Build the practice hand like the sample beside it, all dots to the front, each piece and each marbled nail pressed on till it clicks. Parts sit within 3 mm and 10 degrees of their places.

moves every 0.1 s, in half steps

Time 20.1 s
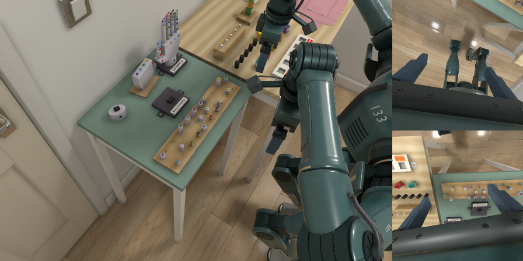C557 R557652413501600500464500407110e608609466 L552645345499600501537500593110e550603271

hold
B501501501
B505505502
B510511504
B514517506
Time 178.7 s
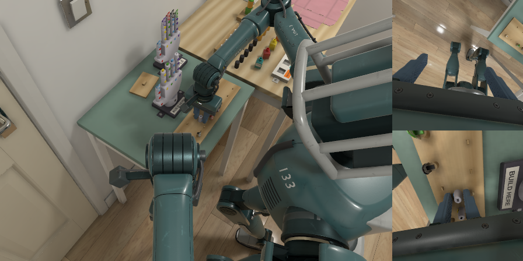C557 R514716401500600500413500549023e566639451 L495645298499600501524500597110e502602224

R500504500
hold
R500500500500500500477
hold
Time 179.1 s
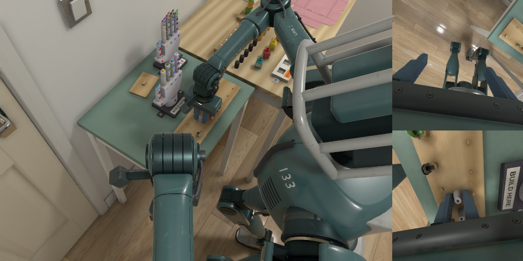C557 R514716400500600500413500549017e565639451 L495645298499600500524500597110e502602224

hold
hold
R500496500
R500486500
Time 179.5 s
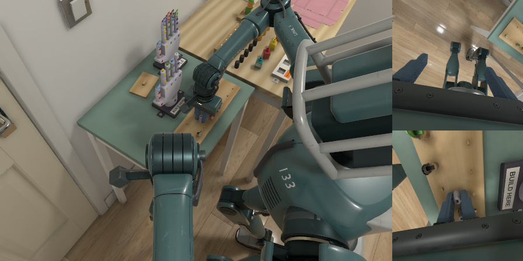C557 R514715400500600500413500549014e565639451 L495645298499600500524500597110e502602224

R499470502
R495446504
R490426508
R482410515500502500500
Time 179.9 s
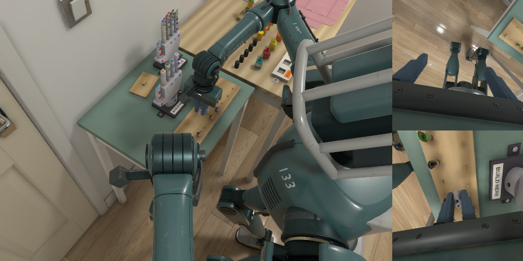C557 R513703402500600500413500549014e568637451 L495645298499600500524500597110e502602224

R475404522e507466497
R466402529
R463404531500502500500
R459406534500504500500
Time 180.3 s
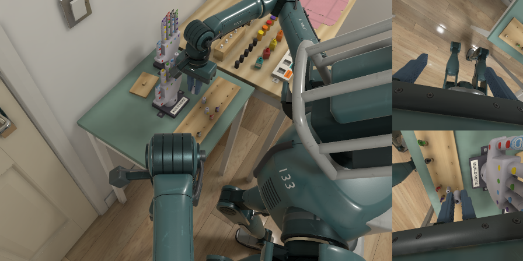C557 R506683408500600499414500550014e568630450 L495645298499600501524500597110e502603224

R457408537
R453410540501504498500
R453414540e474462485
R453418540502502501500
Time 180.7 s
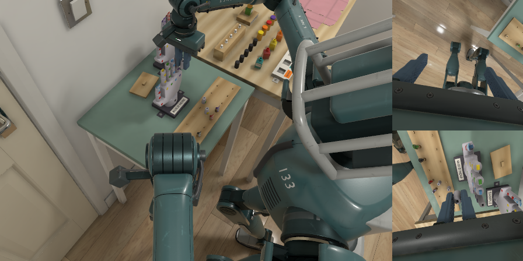C557 R497664416501600499415501552014e563624448 L495645298499600500524500597110e502603224

R456428539502502501500
R463452534
R471480525
R485508514
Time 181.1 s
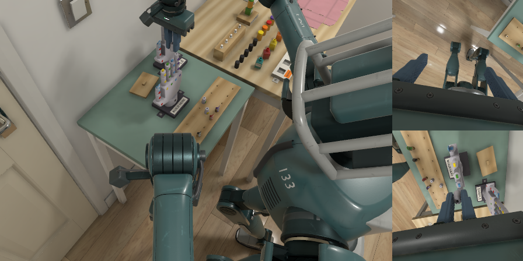C557 R490656422500600500415500553014e558620445 L495645298499600500524500597110e502603224

R495528504
R500526500
hold
hold
hold
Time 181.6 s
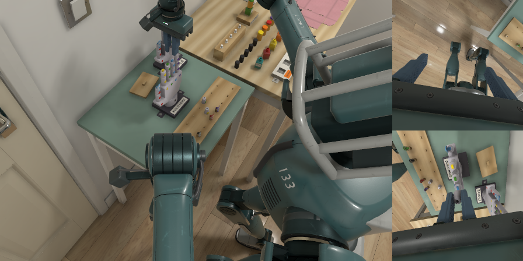C557 R490660422500600500415500553014e558621445 L495645298499600501524500597110e502603224

R501512503500498500500
R502524504500496500500
R502532501
R500530500
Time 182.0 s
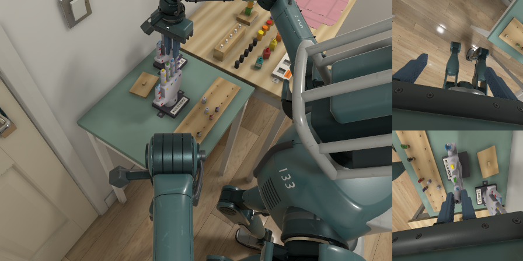C557 R490664422500600500414500551014e559623446 L495645298499600500524500597110e502603224

R500522500
R502516501
R500512500
R500514500
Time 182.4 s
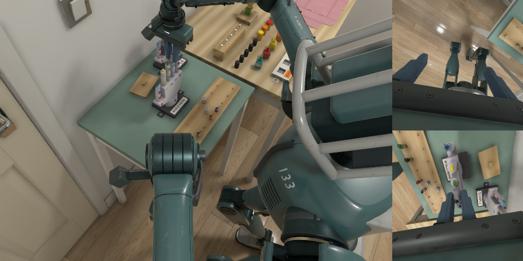C557 R490667422500600500414500551014e559624447 L495645298499600501524500597110e502603224

R500516500
R500522500
R500528500
R502532501
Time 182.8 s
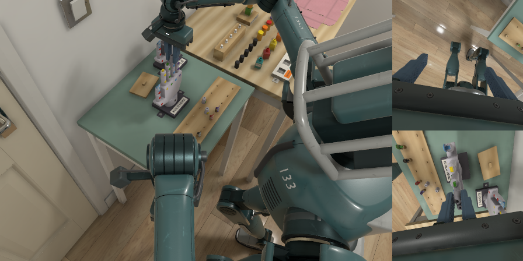C557 R490668422499600500414499551014e559625447 L495645298499600501524500597110e502603224

R502534501
R502532501
R502522501
R502512501
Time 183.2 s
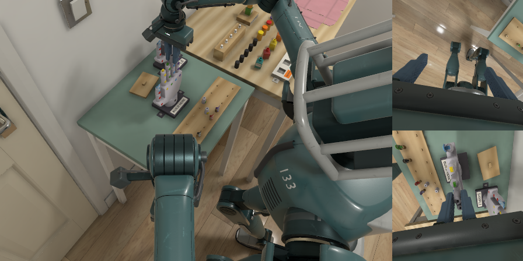C557 R490668422499600500414499551014e560625447 L495645298499600501524500597110e502603224

R502502501
R502494501e499490497
hold
hold
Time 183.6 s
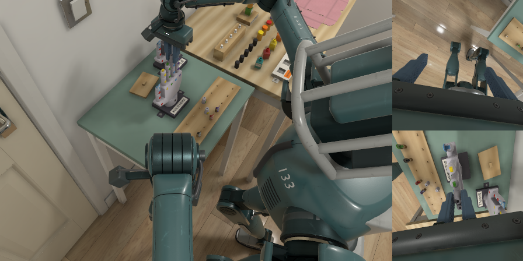C557 R490668422500600500414500551014e559624447 L495645298499600500524500597110e502603224

R501492498
hold
R500492500500500500510
R502492501500500500509
R503496499
